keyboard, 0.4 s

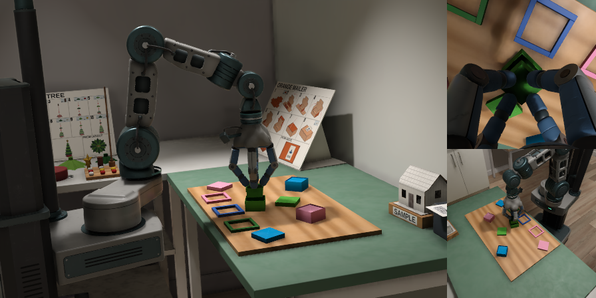R 59 441 1624, 0 100 -1, 9 1 100, 26, tips 0 -23 157, 23 0 158, 0 23 158, -23 0 157. Base. Camera 535, -1 21 98, 100 6 0

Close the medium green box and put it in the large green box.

> d1 f16 s1 i1 x15
